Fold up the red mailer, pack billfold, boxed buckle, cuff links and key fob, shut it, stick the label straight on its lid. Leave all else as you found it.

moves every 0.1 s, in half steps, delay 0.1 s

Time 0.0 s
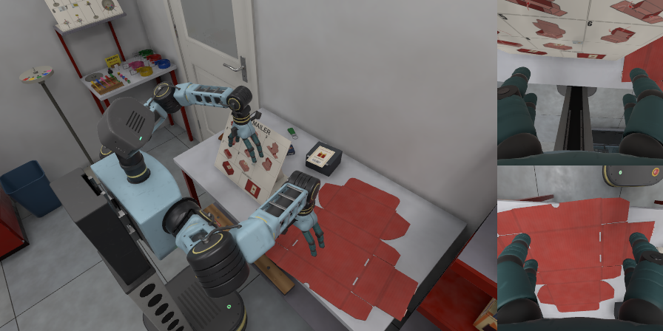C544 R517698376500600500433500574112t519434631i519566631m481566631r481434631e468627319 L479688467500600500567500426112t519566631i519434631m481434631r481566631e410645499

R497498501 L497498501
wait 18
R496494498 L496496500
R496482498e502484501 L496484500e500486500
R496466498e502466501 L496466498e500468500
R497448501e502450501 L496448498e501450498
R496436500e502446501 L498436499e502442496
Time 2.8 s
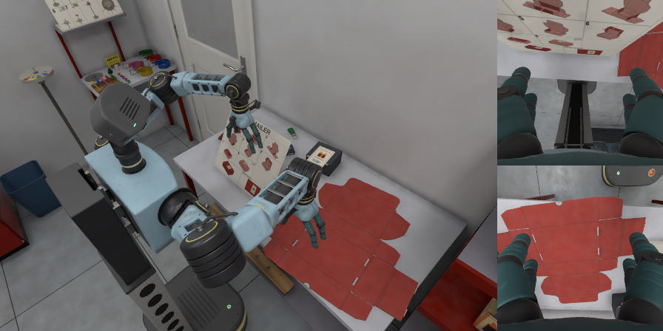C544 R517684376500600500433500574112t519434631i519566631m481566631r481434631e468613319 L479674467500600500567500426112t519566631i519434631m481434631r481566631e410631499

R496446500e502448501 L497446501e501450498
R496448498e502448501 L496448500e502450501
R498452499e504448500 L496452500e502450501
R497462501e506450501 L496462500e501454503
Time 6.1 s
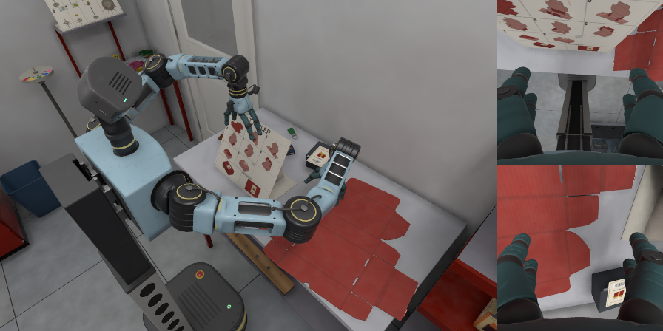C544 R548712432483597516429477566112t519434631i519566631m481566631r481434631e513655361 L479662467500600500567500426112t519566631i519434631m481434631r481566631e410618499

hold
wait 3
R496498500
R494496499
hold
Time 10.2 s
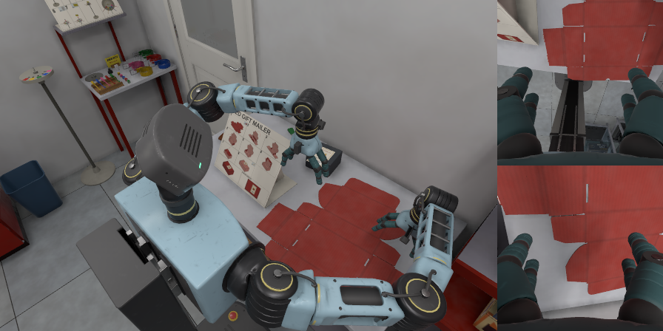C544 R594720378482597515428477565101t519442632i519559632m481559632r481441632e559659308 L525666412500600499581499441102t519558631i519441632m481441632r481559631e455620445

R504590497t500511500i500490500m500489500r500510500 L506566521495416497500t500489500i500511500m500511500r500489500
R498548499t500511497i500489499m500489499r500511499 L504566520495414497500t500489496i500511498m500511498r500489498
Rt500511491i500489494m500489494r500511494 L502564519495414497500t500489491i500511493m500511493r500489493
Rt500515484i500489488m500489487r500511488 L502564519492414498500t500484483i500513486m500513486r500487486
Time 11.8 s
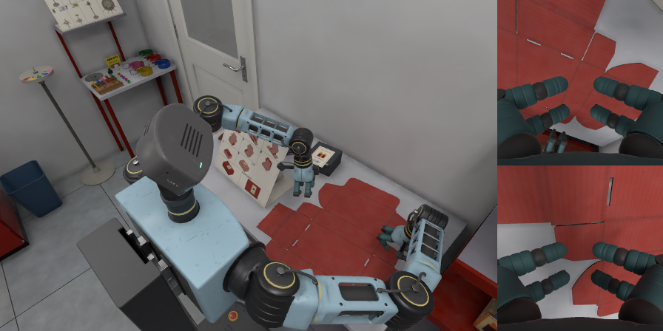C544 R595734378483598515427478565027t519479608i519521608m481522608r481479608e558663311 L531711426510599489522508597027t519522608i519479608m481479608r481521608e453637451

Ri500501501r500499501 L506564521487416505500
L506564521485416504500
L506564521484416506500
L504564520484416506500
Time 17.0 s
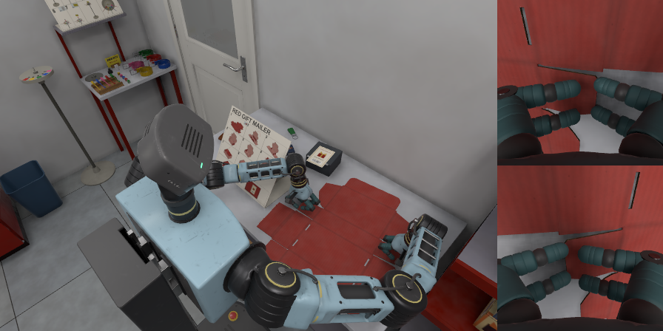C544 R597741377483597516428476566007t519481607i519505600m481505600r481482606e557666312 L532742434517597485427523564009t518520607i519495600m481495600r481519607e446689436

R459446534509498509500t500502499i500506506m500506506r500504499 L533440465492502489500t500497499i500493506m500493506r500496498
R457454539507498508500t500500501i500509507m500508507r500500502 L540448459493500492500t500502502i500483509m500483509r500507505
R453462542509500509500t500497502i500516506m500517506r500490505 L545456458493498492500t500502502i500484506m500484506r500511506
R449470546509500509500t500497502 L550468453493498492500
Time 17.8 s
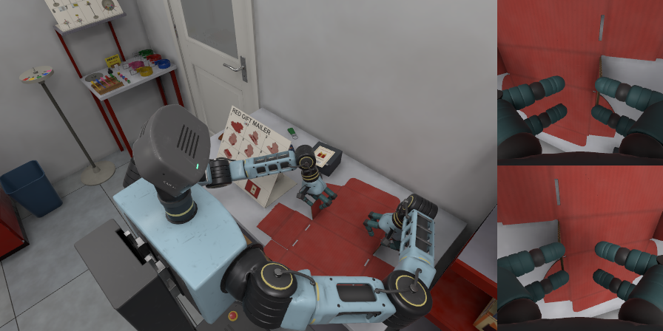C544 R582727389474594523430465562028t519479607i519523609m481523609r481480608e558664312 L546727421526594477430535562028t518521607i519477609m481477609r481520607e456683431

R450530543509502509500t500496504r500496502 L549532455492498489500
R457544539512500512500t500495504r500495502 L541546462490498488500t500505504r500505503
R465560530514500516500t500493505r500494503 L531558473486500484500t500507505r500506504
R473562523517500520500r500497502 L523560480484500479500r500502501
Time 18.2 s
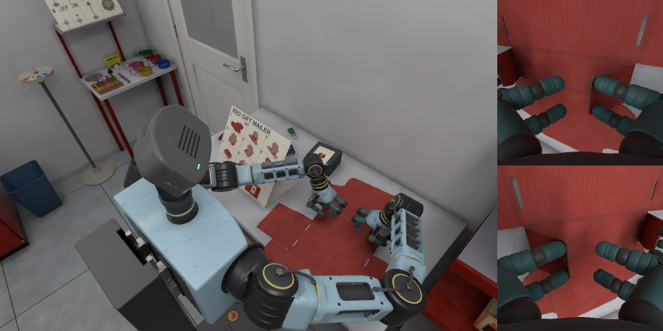C544 R575733396468591528433458560031t519475611i519523609m481523609r481476609e556668315 L554734415531591472432542560031t518524611i519477609m481477609r481524610e460683426

R479560512517500520500r500500501 L511560486484500479500t500502500
R484550506517500515500t500499500r500502500 L502550492487498480500r500499499
Rt500500499 L500532496491498487500r500499499
R498500499503500499500t500501499r500501499 L495500502499498497500t500500499
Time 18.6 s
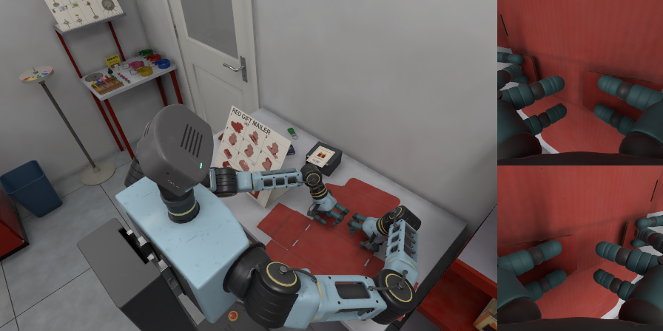C544 R573741398460584536437446556031t519476610i519523609m481523609r481476610e554673317 L556742413540585465436553556031t518524609i519477609m481477609r481524609e458687424

R506466492488500488500t500499500 L490466506510500512500t501501501
R520440483481502480500 L480438517517500520500
R534426467480502477500t499500500 L463426531521500521500
R541434449483500480500 L441432538518500518500
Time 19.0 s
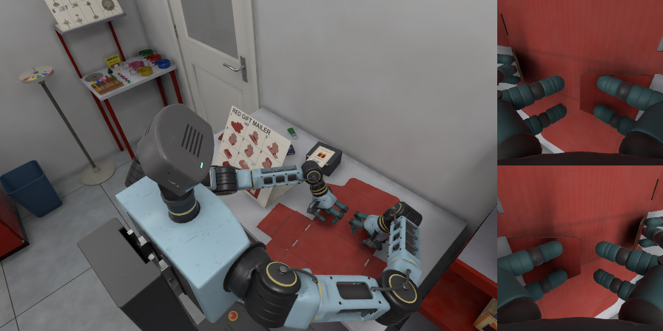C544 R576734396468590529433456560032t519475610i519523609m481523609r481477609e556668314 L553735415533590471433544560032t519524610i519477609m481477609r481523609e458685427

R541448429487500485500t500502499 L419448538513500515500t500499499
R529466409491500491500 L404466524508500511500e437528538
R508484393493500492500 L390484498506500510500
R482502382494498495500 L383502472505500507500
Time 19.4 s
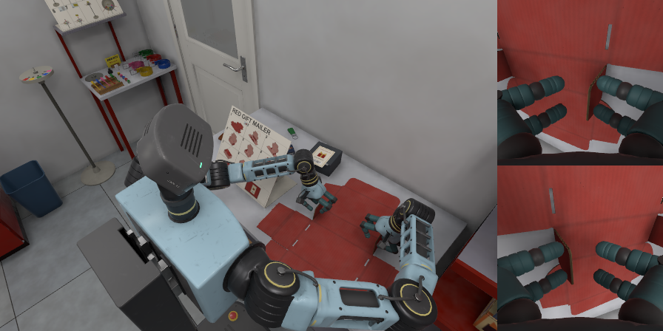C544 R582728382475594524430465563030t518477609i519523609m481523609r481477609e558663303 L539728420527594478430535562031t519524609i519477609m481477609r481523609e448689434

R461516379494498495500 L380516450505502509500t499499500
R449526382494500495500 L382526440505502509500
R445532384494500495500 L387532436505502509500
R444534386492500494500 L389534435505500509500
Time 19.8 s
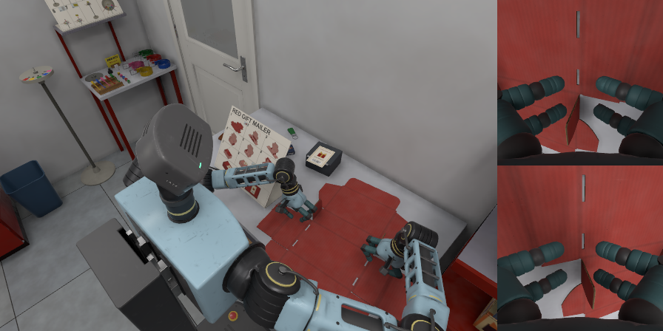C544 R575731362479595521429470564030t519477609i519523609m481523609r481477609e554659284 L520731411524595481429530563030t518523609i519477609m481477609r481523609e433697435

R442534385491500496500 L388534434506500510500
R442534385493500496500 L388534434506500510500e426534477
R442534385493498496500 L388534432505500509500
R450528402495498496500 L404528442503500508500
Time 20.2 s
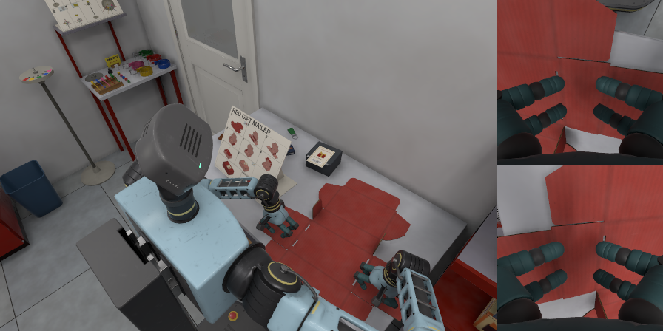C544 R566737342482597517428475565030t519477609i519523609m481523609r481477609e547652270 L502737400519597484427525564030t518523609i519477609m481477609r481523609e420702433

R468516438 L438516463502500505500
R485508472498500499500 L470508483
hold
hold
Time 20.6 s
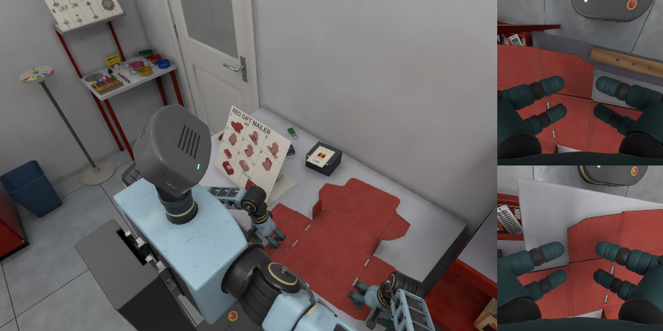C544 R563740335483597516427477565030t519477609i519523609m481523609r481477609e544648265 L494740395517597485427523564030t518523609i519477609m481477609r481523609e416703431

hold
L496498500
L495498502
R495498502 L494500504 B500498501
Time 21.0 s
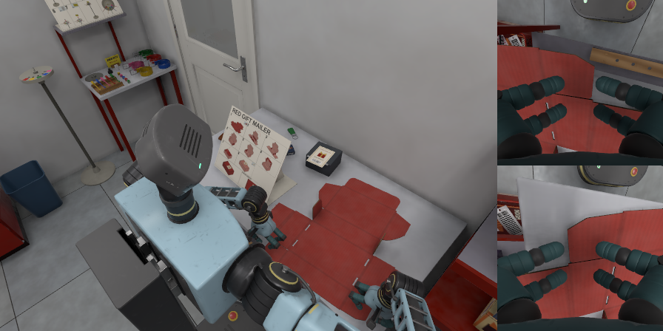C544 R563740335483597516428477565030t519477609i519523609m481523609r481477609e544648266 L494740395517597485427522564030t518523609i519477609m481477609r481523609e415703431

R493498505 L495500506 B499496501
R490500506 L494500508500502500500 B499494502
R488500507500502500500 L490500511 B499493503
R484498510 L487500514 B499491503
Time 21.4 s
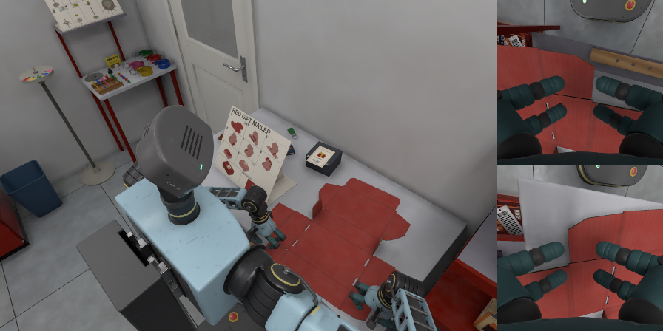C544 R563740334483597516427477565030t519477609i519523609m481523609r481477609e545649265 L494740395517597485427522564030t518523609i519477609m481477609r481523609e415703430

R482498514 L487500518500502500500 B499490504
R480498515500502500500 L484498519 B499488504
R479500516 L483500521 B498487505
R479500516500502500500 L482500523500502500500 B498486505
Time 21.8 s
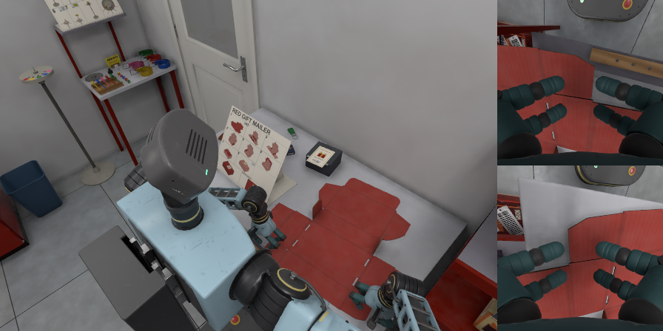C544 R563740334483597515427477565030t519477609i519523609m481523609r481477609e550649262 L494740395517597485427522564030t518523609i519477609m481477609r481523609e414702427

R476498517500502500500 L481500524 B498485505
R472498520500504500500 L481498526500504500500 B498485505
R474498521 L480500528 B498484506
R472498522 L479500530500504500500 B498483507
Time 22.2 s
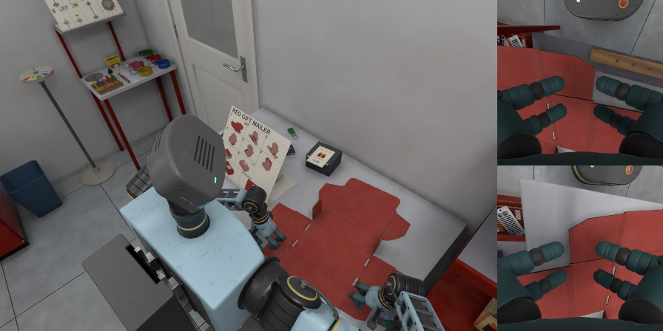C544 R563740334483597515428477565030t519477609i519523609m481523609r481477609e555650260 L494740395517597485427522564030t518523609i519477609m481477609r481523609e413700424

R472498522500502500500 L479500530 B498483507
R472500522500504500500 L480500528500504500500 B498483506
R472500522 L479500530 B498483506
R472498522 L479500530 B498483506
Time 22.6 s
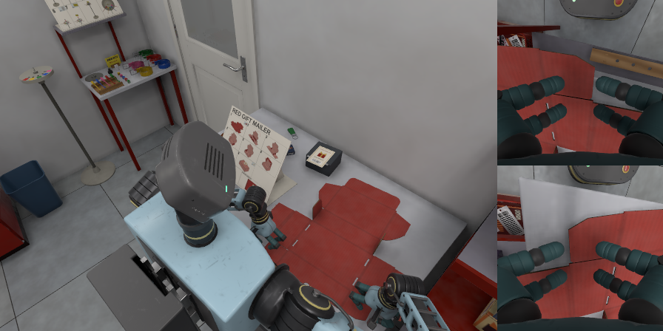C544 R563740334483597515427477565030t519477609i519523609m481523609r481477609e562652258 L494740395517597485427523564030t518523609i519477609m481477609r481523609e411698420

R472498522500502500500 L479500530500502500500 B498483506
R474498521500504500500 L478498527500504500500 B498484506
R474498521 L481498526 B498485505
R475498519 L481500524 B498486505
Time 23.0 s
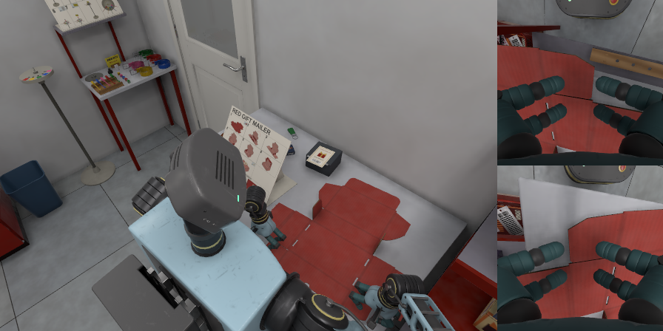C544 R563740335483597515428477565030t519477609i519523609m481523609r481477609e568654257 L494740395517597485427523564030t518523609i519477609m481477609r481523609e410696416

R476498517500502500500 L481500524500502500500 B498487505
R480500515 L483500521 B499488505
R480500515500502500500 L484500519500502500500 B499489504
R483500512 L487500518 B499490503
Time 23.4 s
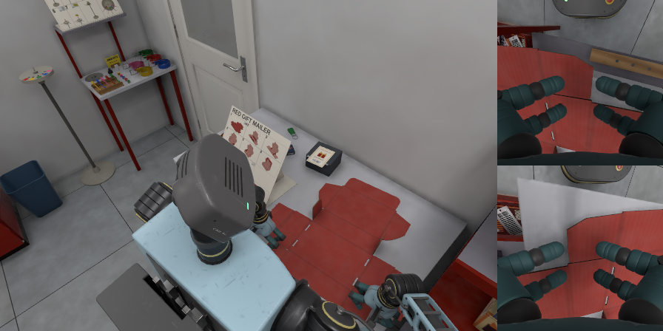C544 R563740335483597515427477565030t519477609i519523609m481523609r481477609e573656256 L494740395517597485427523564030t518523609i519477609m481477609r481523609e409694413

R486498511 L489500514503502499500 B499492503
R488498507501502498500 L488498510 B499494502
R489498508 L491500509500502500500 B499495502
R491498505
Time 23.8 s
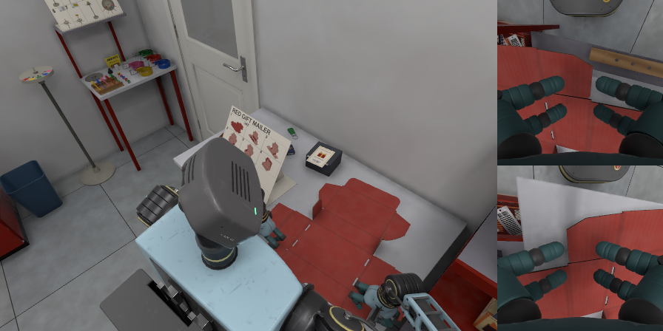C544 R562740335483597515427477565030t519477609i519523609m481523609r481477609e576657256 L493740396517597486427522564030t518523609i519477609m481477609r481523609e408692411

R495498502500500500500 L496500503
hold
hold
hold
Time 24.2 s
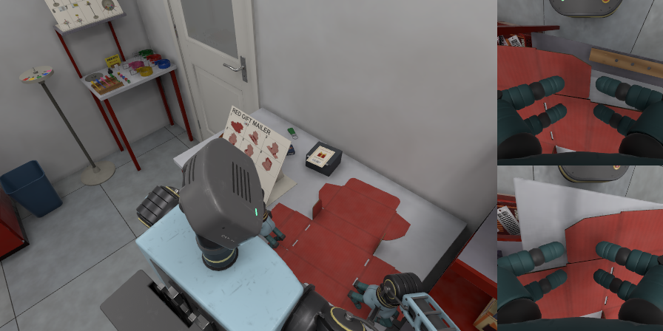C544 R562739335483597515427477565030t519477609i519523609m481523609r481477609e576657256 L493740396517597485427523565030t518523609i519477609m481477609r481523609e408692411

R498500499
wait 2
R500516496 L499516497
R499532493 L502532496
R495540496 L507540490500502500500
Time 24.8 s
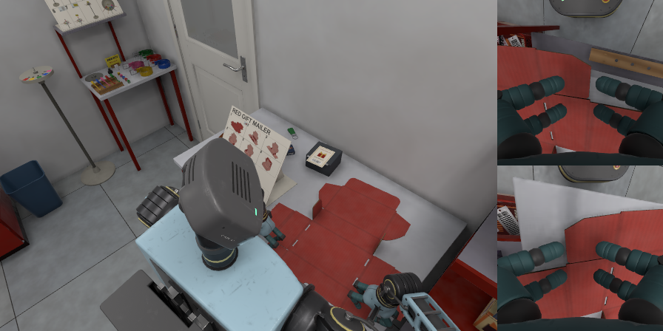C544 R562741335483597515427477565030t519477609i519523609m481523609r481477609e576658256 L493741396517597485427522565030t518523609i519477609m481477609r481523609e408693410

R488534503 L514532485
R481520511 L518520482
R479510516 L519508480501500498500
R482502514 L513502486
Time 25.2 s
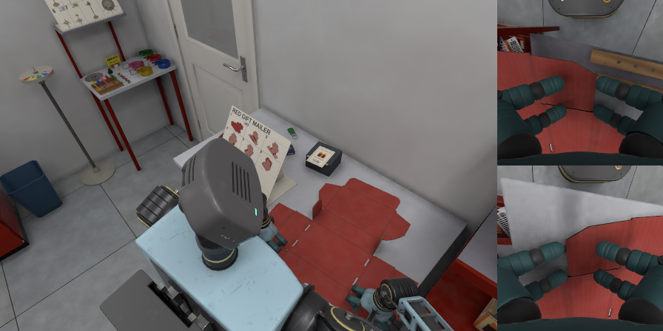C544 R560746336483597515427477565030t519477609i519523609m481523609r481477609e576661258 L496746393516597485428522565030t518523609i519477609m481477609r481523609e411695408

R487498509 L510498489
R490490506501500503500 L506490492r500498500
R488476507503500504500t500503500r500503500 L507476490495500496500
R486458511506500505500 L511458487495500493500t500496499r500496499
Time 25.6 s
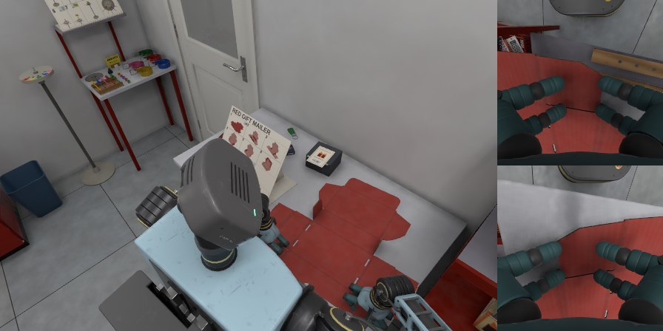C544 R560745336483597515427478565033t519474610i519523609m481523609r481474610e576661258 L497745393516598486427522565033t518526610i519477609m481477609r481526610e412696409

R480444515508500506500t500505498r500505498 L513444482493500492500r500495498
R472440522507500508500t500506497r500506497 L521440475493500492500t500494497r500494497
R464442529506500510500t500507496r500507496 L529444468493500492500r500493497
R456452536508500511500t500507496 L539452461491500491500t501493497r500493497
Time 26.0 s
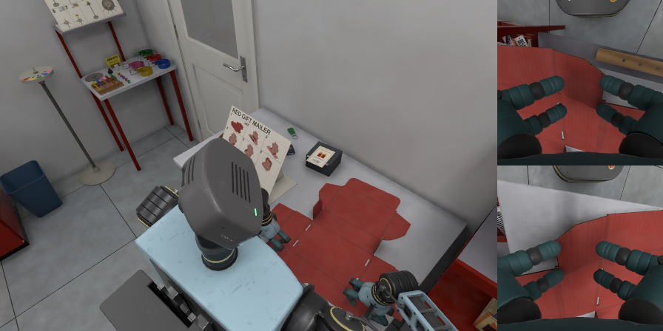C544 R558736338481597518428474564033t519474610i519523609m481523609r481474610e576658257 L499736391520597483428526564033t518526610i519477609m481477609r481526610e414695410

R448462543508500511500t500507497r500506497 L546462456491500491500
R444474546509500509500 L550474451491500491500t501495499r500495499
R443486548509500509500t500504500r500504500 L554486448491500491500
R443500548509500509500r500501501 L554500448492500489500t500499501r500499501
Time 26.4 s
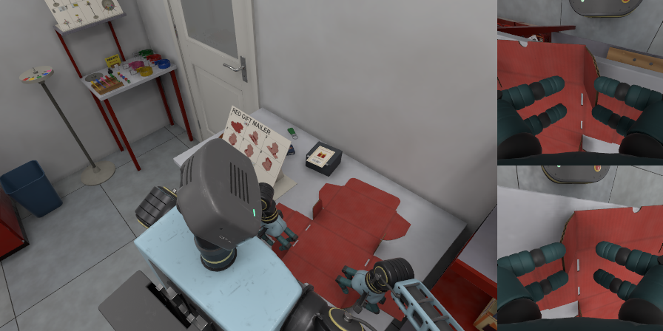C544 R550728345477595521429469563026t519481607i519523609m481523609r481480607e578660261 L506728385523595479429531563026t519519607i519477609m481477609r481520607e422698409

R443510548511500510500t500499501r500499502 L551510449492500489500t500502501
R448522543510500512500t500496502r500497503 L548524452492500489500t499504502r500502502
R452534539510500512500t500495502r500495503 L543536458490498488500t499505502r500504503
R463550531513502515500t500493503r500494504e497528521 L532550467487498485500t499507502r500505503
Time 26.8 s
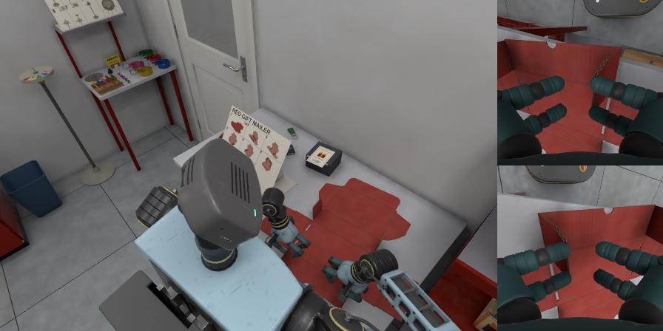C544 R541729353472593525431462561024t519483607i519523609m481523609r481482606e578666267 L515729376528593475431538562024t519517607i519477609m481477609r481517606e428701405

R471558524516502517500t500493503 L526556475485498481500t500505502r500505503
R480560515518502518500t500497501r500497502 L513560482484500479500t500502501r500504502
R485558508518500518500t500500499r500498501 L508558488484500479500r500504501
R492542503t500501499r500499500 L501544494r500503501
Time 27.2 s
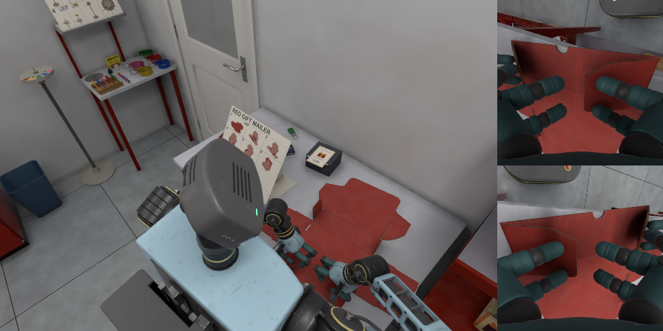C544 R537739357463587532435451558031t519476610i519523609m481523609r481477610e577670268 L520739372536587467435549558030t518523609i519477609m481477609r481522609e424704401

R497516501 L498518499
R505476494495500493500 L490478506506500505500
R513446486485500481500t500499501r500497501 L482448514515500519500
R529428472480500477500 L469428527520500523500r500502501
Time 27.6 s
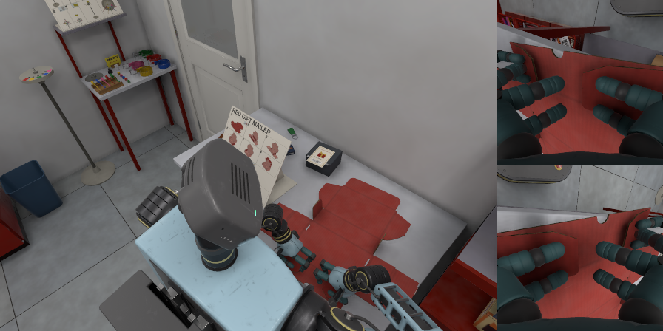C544 R537740357461586534436449557030t519477609i519523609m481523609r481477609e577669268 L519740372538586466436551558030t518523609i519477609m481477609r481524610e424703401

R545430462482500478500r500498501 L456430541519500520500
R567444459486500484500r500500501 L451444563514500516500r500499500
R586458464490500488500r500501500 L453460584512500512500r500499499
R600478469496500489500 L461480603508500511500r500498499
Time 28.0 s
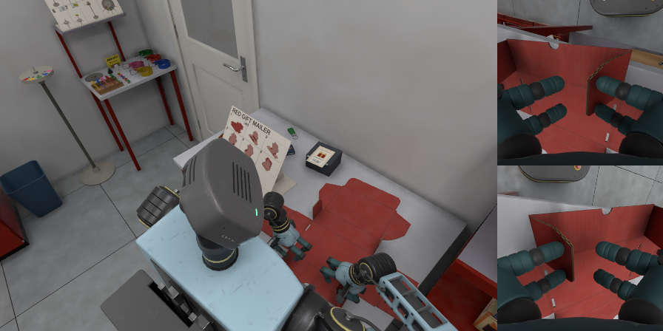C544 R545730351472593526431462561030t519477609i519523609m481523609r481476610e578662263 L513730380529592475431538562030t518523609i519477609m481477609r481525610e424699407

R609498468503500486500 L465500617506500510500
R611516460510502480500 L464518620507500508500
R606526452516502477500 L459530620507500508500
R602532445519502476500 L456536619509500509500
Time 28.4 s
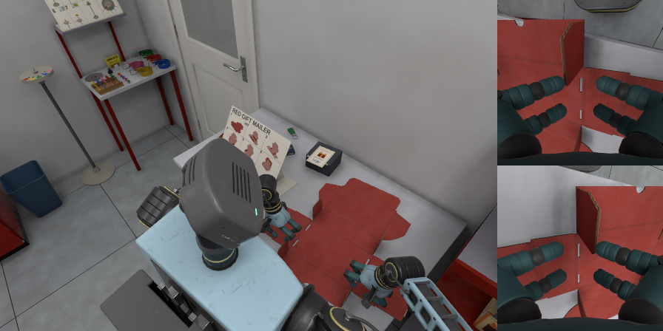C544 R564730345480594528428467561030t519477609i519523609m481523609r481476609e576655255 L507730399524595478430532563030t518523609i519477609m481477609r481523609e418694413

R600534442519500474500 L455540616509500509500
R601536443519500474500 L456542617509500509500
R596536444519502474500 L457540610509500509500
R568524460513502482500 L469528578
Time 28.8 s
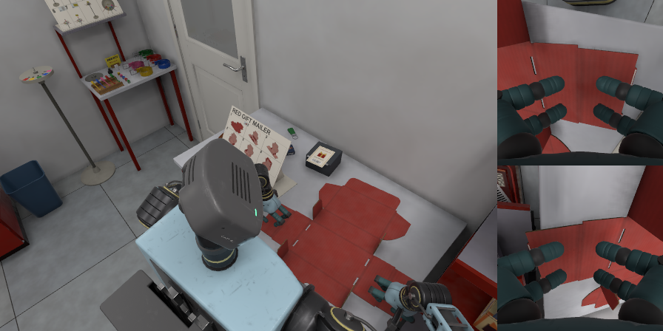C544 R581736336493592538424470557030t519477609i519523609m481523609r481476609e572649248 L499737419519597482428526565030t518523609i519477609m481477609r481523609e414690416

R536512477 L482514542
hold
hold
R498500499501500498500
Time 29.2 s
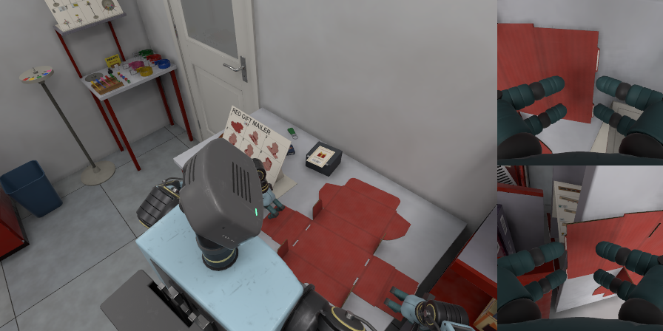C544 R588738333498591543422472557030t519477609i519523609m481523609r481476609e571648246 L496740427517597484428523565030t518523609i519477609m481477609r481523609e413689416

hold
hold
hold
hold
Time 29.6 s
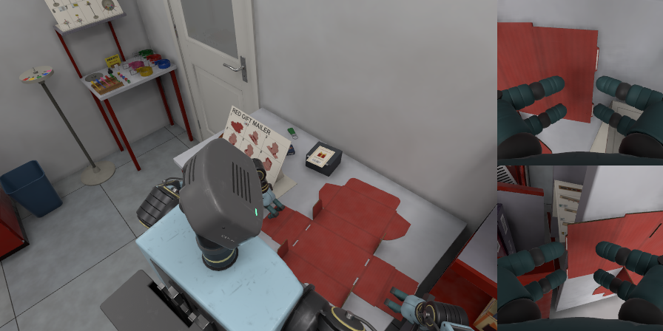C544 R588738332499590543422472557030t519477609i519523609m481523609r481476609e571648246 L497740427517597485428523565030t518523609i519477609m481477609r481523609e413689416

hold
L499500497
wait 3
R500518500 L500518500
R501534503 L501536498
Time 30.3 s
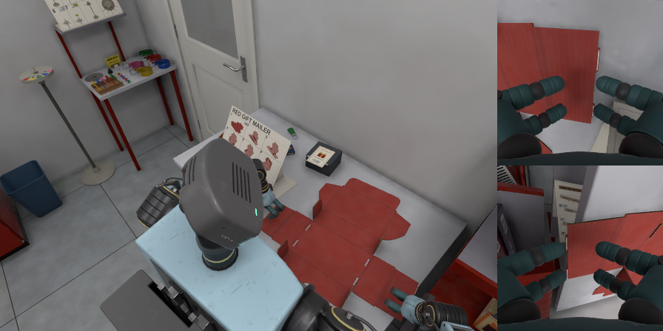C544 R588739333499590543422472557030t519477609i519523609m481523609r481476609e571648246 L497740427517597485428523565030t518523609i519477609m481477609r481523609e413689416

R497542505 L504542495500498500500
R492538507 L508534493
R485522513 L512518488
R481510515 L513508486
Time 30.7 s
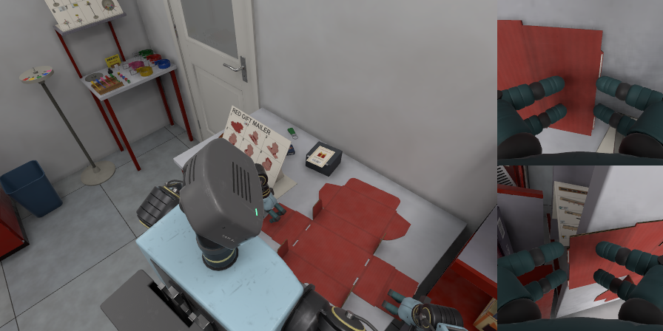C544 R588745334499590543422472556030t519477609i519523609m481523609r481476609e573652249 L498746426517597485427523565030t518523609i519477609m481477609r481523609e415691415

L508502488
R489498508 L507500490
R490488506t500503499 L504492493t500498500
R490478506 L504478491499500497500
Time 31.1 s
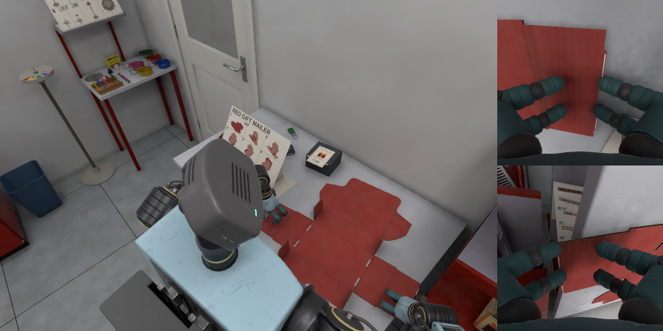C544 R587745335499591542422473556033t519474610i519523609m481523609r481476609e573653249 L499746425516598485427522565033t518526610i519477609m481477609r481523609e416691415

R487464509t500504498 L507464490498500495500t500496499
R483454512501500503500t500505498 L511452487496500494500t500495498
R478446518505498504500 L516446481491500491500t500494497
R470444525505498507500t500507497 L524444474488498488500t500493496
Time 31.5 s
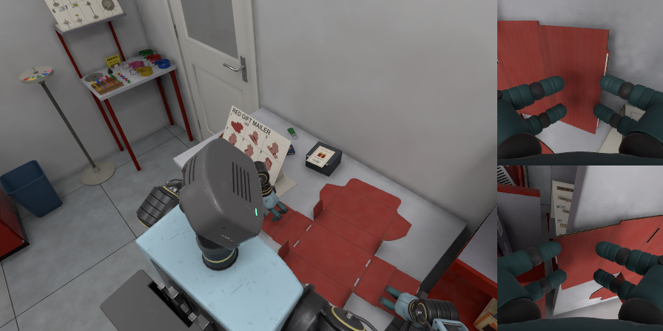C544 R585738336499591542422473556034t519473611i519523609m481523609r481476609e572650248 L500739424518597484428525565034t519527612i519477609m481477609r481523609e415690416

R461448534509496509500 L532452467486498484500t500492496
R451458541512496512500t500508496 L542464460485498481500t500491495
R446472547514496516500t500508496 L546480456483498480500
R447486545514496516500t500506499 L548492457485498481500
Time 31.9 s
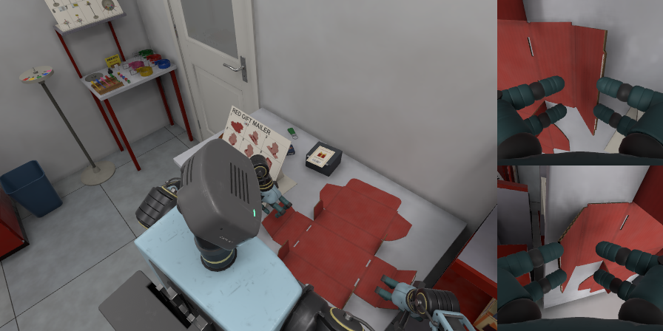C544 R579729341493588546422467552029t518478607i519523609m481523609r481476609e572648247 L505730420526594476431535563030t519523607i519477609m481477609r481523609e417690416

R465500530510498512500 L534504467t500495499
R495500506504500502500t500499501 L510500494498498495500t500500501
R522504477496504494500t500496502 L473500518506500505500t500503502
R538506458490506488500 L452502534512500512500t500504502
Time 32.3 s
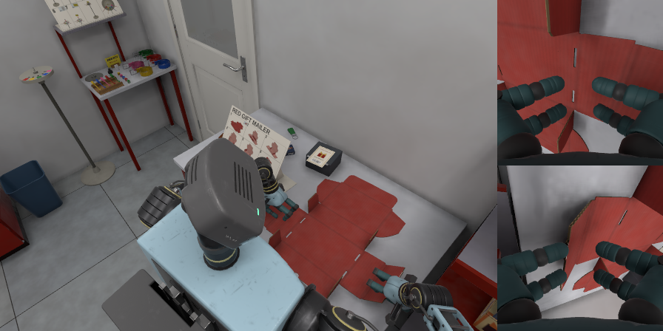C544 R577730344490587549423462551027t519480608i519523609m481523609r481477609e572649248 L509731417530592474432540561027t519520608i519477609m481477609r481523609e418691415

R543486457490506488500t500497501 L450482538513500515500
R540462464491504491500 L462460533512500512500
R524460478 L477460520507500508500
R510474489
